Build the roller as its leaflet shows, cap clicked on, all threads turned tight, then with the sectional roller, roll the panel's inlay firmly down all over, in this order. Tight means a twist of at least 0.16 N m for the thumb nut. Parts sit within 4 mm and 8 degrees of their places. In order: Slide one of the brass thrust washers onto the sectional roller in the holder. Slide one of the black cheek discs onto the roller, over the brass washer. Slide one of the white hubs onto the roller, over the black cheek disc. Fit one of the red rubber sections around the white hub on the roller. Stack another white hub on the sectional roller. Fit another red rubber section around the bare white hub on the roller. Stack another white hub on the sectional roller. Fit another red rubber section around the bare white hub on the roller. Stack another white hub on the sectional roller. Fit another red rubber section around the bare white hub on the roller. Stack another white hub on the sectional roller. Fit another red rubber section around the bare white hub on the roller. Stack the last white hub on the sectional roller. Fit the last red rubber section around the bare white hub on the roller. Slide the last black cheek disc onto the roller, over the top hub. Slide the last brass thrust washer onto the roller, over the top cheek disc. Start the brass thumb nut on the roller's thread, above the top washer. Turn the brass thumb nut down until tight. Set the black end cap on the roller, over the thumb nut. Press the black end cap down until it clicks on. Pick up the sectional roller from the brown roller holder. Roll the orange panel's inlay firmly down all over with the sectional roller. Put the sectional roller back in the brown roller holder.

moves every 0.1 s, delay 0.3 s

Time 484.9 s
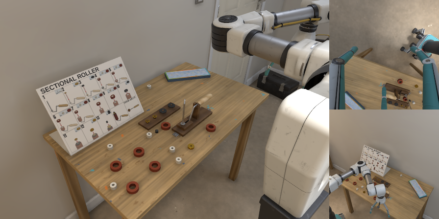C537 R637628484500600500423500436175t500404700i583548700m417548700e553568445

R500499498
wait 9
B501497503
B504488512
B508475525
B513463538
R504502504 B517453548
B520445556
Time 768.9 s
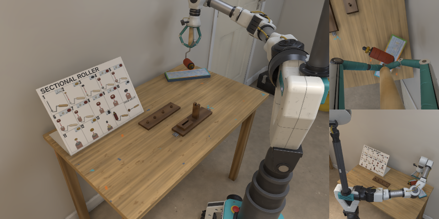C537 R539648598494600495486505599002t500492666i508505667m495503666e620597558

R501512501
R500507499
hold
hold
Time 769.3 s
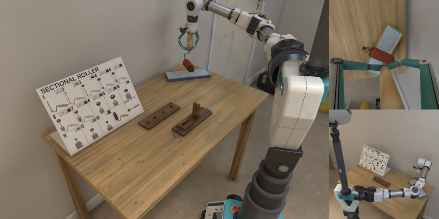C537 R539656605498600508479491597002t500492666i508505667m495503667e619598558

hold
Rt500519487m524490482
R501497498
hold
hold
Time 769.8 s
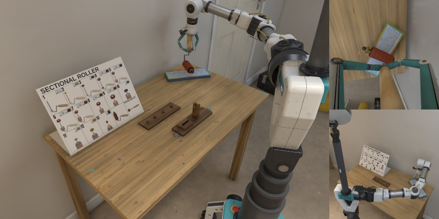C537 R539657605498600509478490597002t500492666i508505667m495503667e620598558

hold
hold
R501496497
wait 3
R500499498501501500500
R500502498501502500500
R500507497502503500500
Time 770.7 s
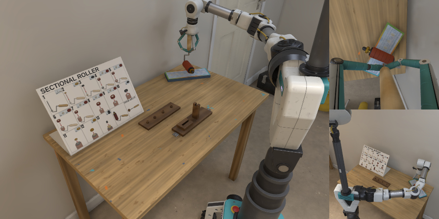C537 R539657605498600509478490597002t500492666i508505667m495503667e620598558

R500510497502504501500
R500509497
R501506498
R501504498500501500500
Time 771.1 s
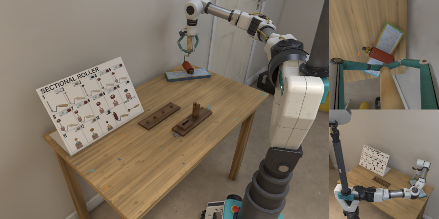C537 R539659605498599511481489597002t500492666i508505667m495503667e621598558

R501504499
R501504498
R500504498
R501502498
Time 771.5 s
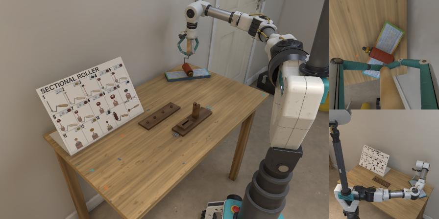C537 R539663605498599512483488598002t500492666i508505667m495503667e622599558

R501501498
hold
hold
hold
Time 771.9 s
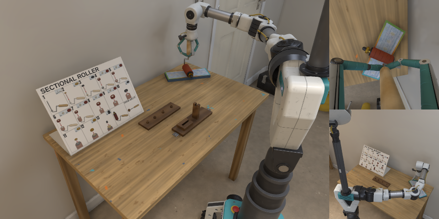C537 R539664605498599512483488598002t500493666i508505667m495503666e622599558

R500502499
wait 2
R501503498
hold
R503503499
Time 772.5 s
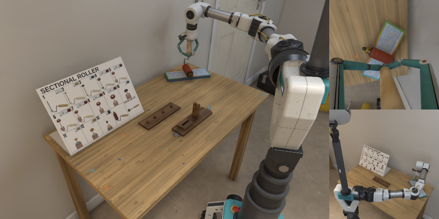C537 R539664605498599512483488598002t500493666i508505667m495504666e621599558

R504503499
R508503500
R511503501
R516503502
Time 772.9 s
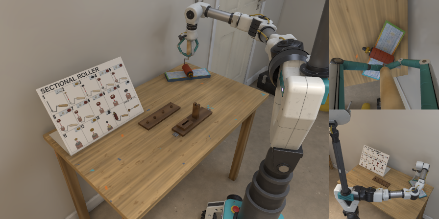C537 R539664605498599511483488598002t500493666i508505667m495504666e621599558

R520503503
R523502503t500518487i474486480m523490482
R526503504
R527503504
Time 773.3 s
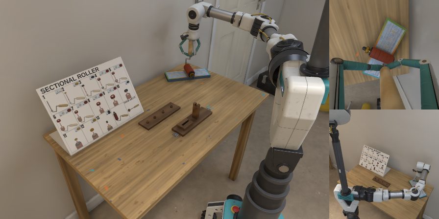C537 R542664606498599511483488598002t500493666i508505667m495503666e624599558

R528503505
R528503505
R528503505
R527503505
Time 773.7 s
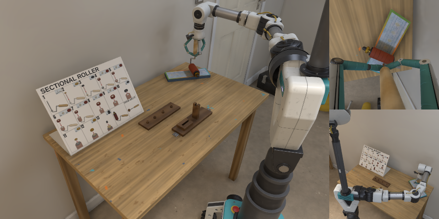C537 R550664607498599511483488598002t500493666i508505667m495504666e631596557

R527503505
R527503505
R525503504
R521503503
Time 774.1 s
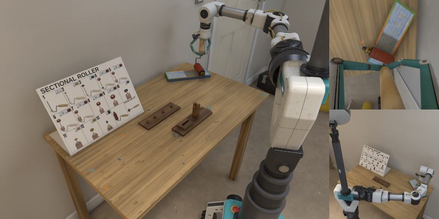C537 R559664609498599511483488598002t500493666i508505667m495504666e638593556

R517503503
R513503502
R511503501
Rt500517488
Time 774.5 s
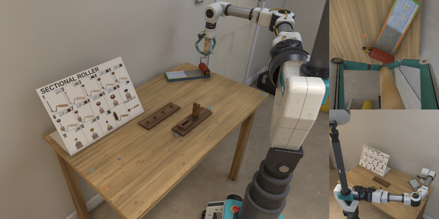C537 R566664611498599511483488598002t500493666i508505667m495504666e643591554

hold
R502503499
hold
hold
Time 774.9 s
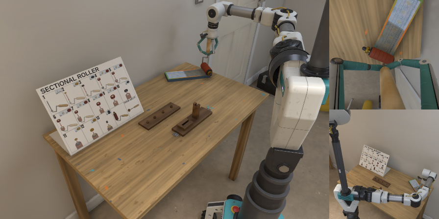C537 R570664612498599511483488598002t500493666i508505667m495504666e646589553

R502501499
R501500499
R501499499
R499498498
R497498497
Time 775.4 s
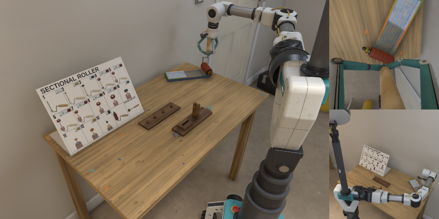C537 R570664612498599512483488598002t500493666i508505667m495503666e646589553

R494498497
R492498496
R491498496
R492499497
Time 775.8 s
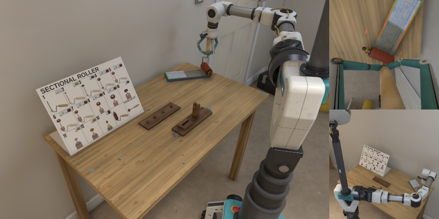C537 R569664612498599512483488598002t500493666i508505667m495503667e646589553

R494499497
R497498498
R499496498
R500492498
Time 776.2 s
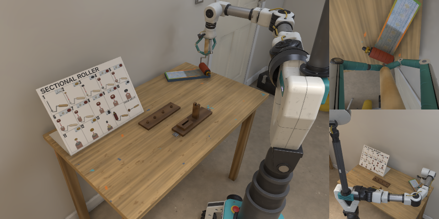C537 R566664611498599512483488598002t500493666i508505667m495503667e643590554

R500489498
R501488498
hold
hold
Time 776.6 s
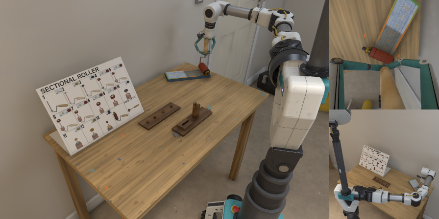C537 R565664611498599512483488598002t500493666i508505667m495503667e643591554

R500495498
hold
hold
hold
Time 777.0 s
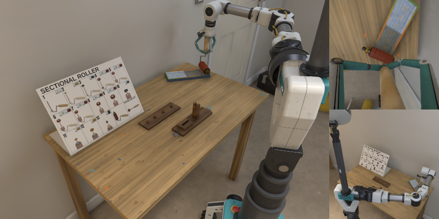C537 R566662611498599512483488598002t500493666i508505667m495503667e643590554

R501494499t500517489i474487480m522490483
R501492499
R501490498
R501489498i473487479
R501490498
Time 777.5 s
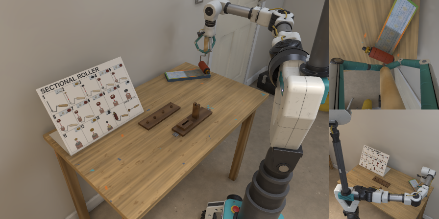C537 R565661611498599512483488598002t500493666i508505667m495504667e643591554

hold
R500495498
hold
hold
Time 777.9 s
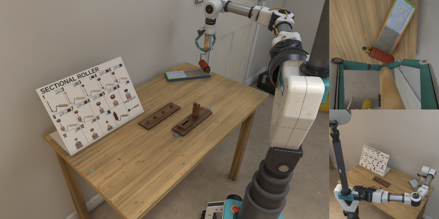C537 R566659611498599512483488598002t500493666i508505667m495504667e643590554

R493497496
R485497494
R473497491501499500500
R464497490
R456497488
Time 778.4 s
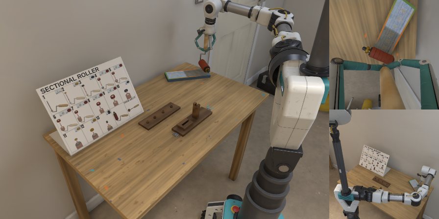C537 R564658611498599512483488598002t500493666i508505667m495504667e642591554

R453498487501499500500
R457501488
R466504490
R479507493501500501500
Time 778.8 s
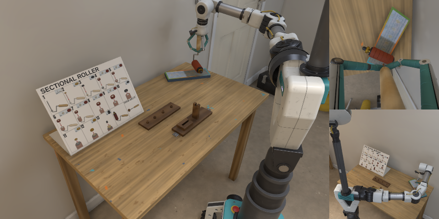C537 R552658608498599513482487598002t500493666i508505667m495504667e634595556

R490508495
R498508497
R501506498
R501505499
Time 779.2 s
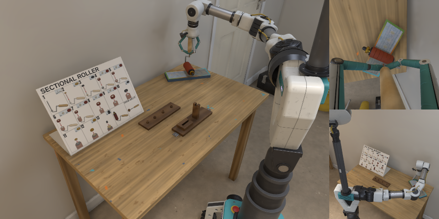C537 R540660605498599513482487597002t500493666i508505667m495504667e623599558

R501503499
R501502498
R501502498
hold
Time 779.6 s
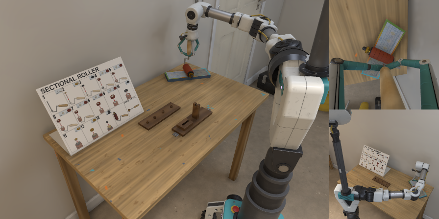C537 R540664605498599514482486597002t500493666i508505667m495504667e623600558

hold
R500502498
hold
R500503498
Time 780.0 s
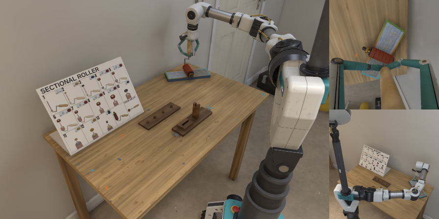C537 R540664605497599513482486597002t500493666i508505667m495504667e623600558

hold
hold
hold
R500503498
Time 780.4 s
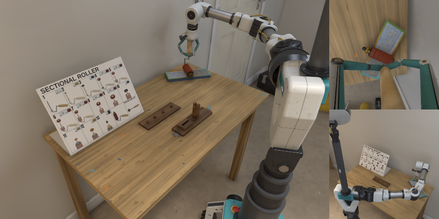C537 R539664605497599513482486597002t500493666i508505667m495504667e623600558

R498503497
R494503497
R490503496
R486503495
R482503494
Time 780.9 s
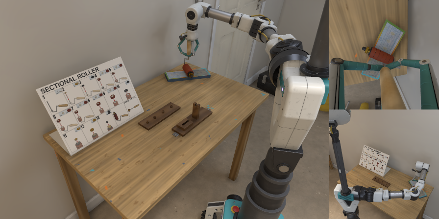C537 R539664605497599513482487597002t500493666i508505667m495504667e622600558

R479503493
R476503492
R475503493
R474503492
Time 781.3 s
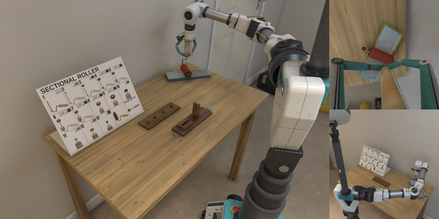C537 R535664604497599513482487597002t500493666i508505667m495504666e618601558

R474503492
R474503492
R474503493t501516490i473487479
R474504493
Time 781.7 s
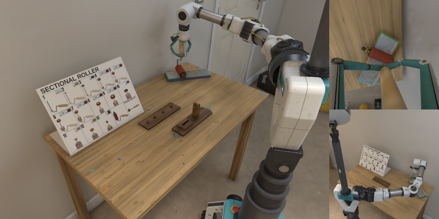C537 R526664602497599513482487597002t500493666i508505667m495504667e610603557

R475504493
R478503493
R481503494
R484503495
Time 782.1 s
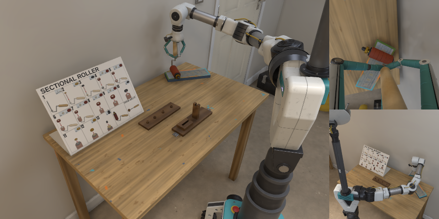C537 R517664600497599513482487597002t500493666i508505667m495504667e602605556

R489503496
R492503497
hold
hold
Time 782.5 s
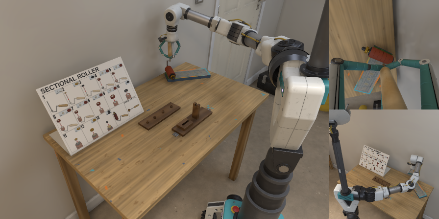C537 R511664598498599513482486597002t500493666i508505667m495504667e595605555

R500503499
hold
hold
R500502499
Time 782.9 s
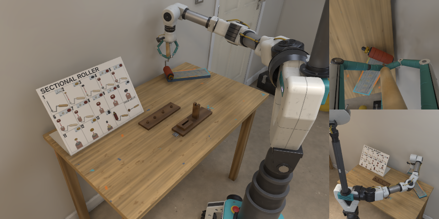C537 R508664598497599513482486597002t500493666i508505667m495504667e592605554

R501501499
R501500499
R503499499
R505499500
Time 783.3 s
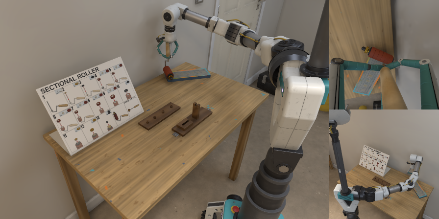C537 R508664598497599513482486597002t500493666i508505667m495504667e592605554

R508499500
R510499501
R511499501
R509499500
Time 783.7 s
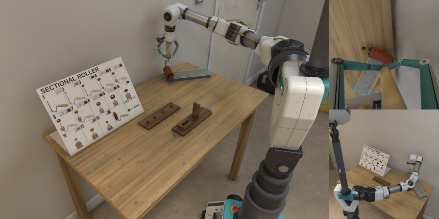C537 R508664598497599513482486597002t500493666i508505667m495504667e593605555

R507499500
R504498499
R502496499
R501492499
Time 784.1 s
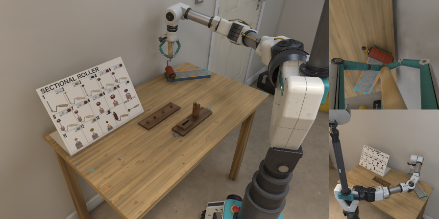C537 R511664598497599513482486597002t500493666i508505667m495504667e596605555

R501488499
R501488498
R501490498t501515490i473488477
hold
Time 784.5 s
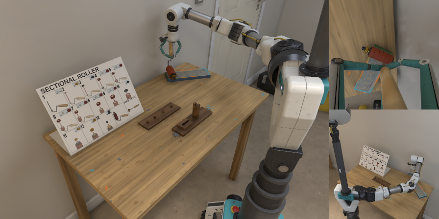C537 R512664599498599514482486597002t500493666i508505667m495504667e597605556

hold
hold
R501491498498501500500
R501485498496502501500
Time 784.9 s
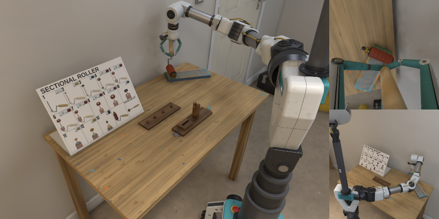C537 R512662599498599514482486597002t500493666i508505667m495504667e597604556

R502474496493503502500
R504467493490505503500
R507462482486506504500
R510462469483508505500
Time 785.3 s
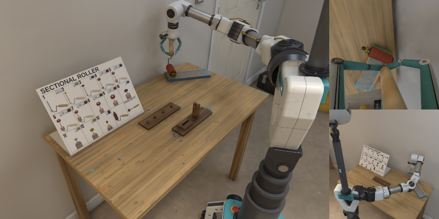C537 R512661599498599513482487598002t500493666i507505667m495504667e596603555

R513470456481509505500
R516480448480510505500
R517490443480510505500
R518495442479510505500
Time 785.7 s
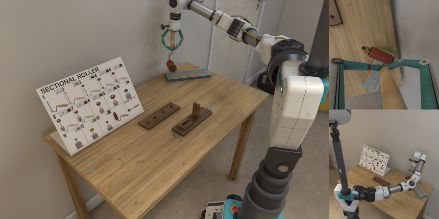C537 R513651595494600500488499599002t500493666i507505667m495504667e596601556

R518496441479509505500
R519496441479509505500
R518497441479510506500
R518497440479510506500
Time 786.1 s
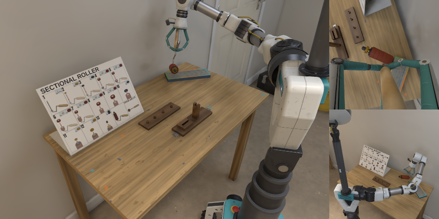C537 R518645574486596476501524597002t500493666i507506667m495504667e607603557

R518498440478510506500
R518497440478510506500
R518498440478510506500
R518498440478510506500e545458486
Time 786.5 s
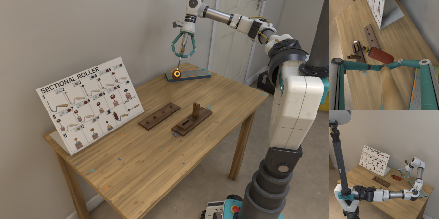C537 R524644552476587457509546588002t500493666i507506667m495504667e625601557

R518499440479510506500
R517500441479510506500
R518500440479511506500
R518501440479511506500
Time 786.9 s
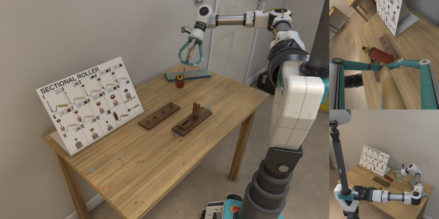C537 R529643533466574442514565575002t500493666i507506667m495504667e643587554

R518502439479510506500
R518507441479510506500
R515522450479510506500
R512537461480510505500
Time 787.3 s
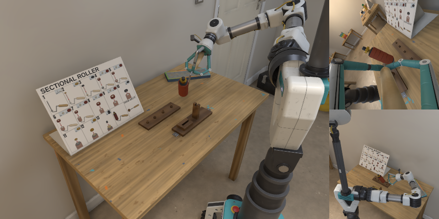C537 R534642510453554430517583552002t500493666i507506667m495504667e655577548

R508545477482508505500
R505544488485507504500
R503535496489505503500
R502525498493504502500
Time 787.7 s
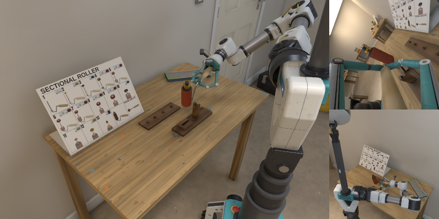C537 R539647492441532426516595528002t500493666i507506667m495504667e661580545

R501515498496502501500
R501508498
hold
R501500499
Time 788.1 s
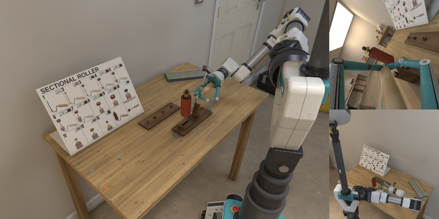C537 R540660489435518426514598512002t500493666i507506667m495504667e657588549

hold
hold
hold
R501502499499500502500
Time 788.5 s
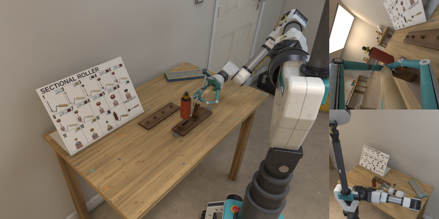C537 R540662489434517427514599510002t500493666i507506667m495504667e655589549

R501506499499501503500t501514491i473486477m523490483
R501510500498501504500
R501510500
R501510500499501502500
R501510499
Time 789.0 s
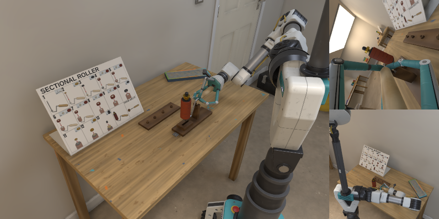C537 R540664489434516427512599510002t500493666i507506667m495504667e655590550

R501510498
R500509498
R500507499
R500505499
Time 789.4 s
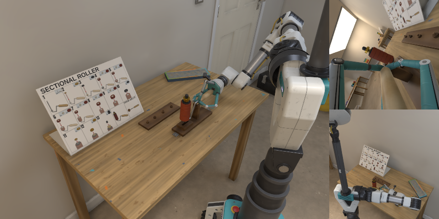C537 R540668489433513427510599508002t500493666i507506667m495504667e652593551

R501503499
hold
hold
hold
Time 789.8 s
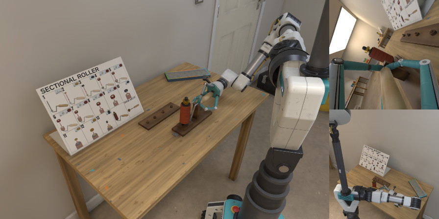C537 R540671489433513427510599508002t500493666i507506667m495504667e650594552

R501500499t500511494i479488484m518493488
Rt500504498i492496496m507497497
Rt500499500i500500501m500500501
Ri501501500m499501500
Rt500498499i502501499m498501499
Rt500498499i502501499m498501499
Rt500495499i505502499m494504499
Rt500488500i510505499m488507499
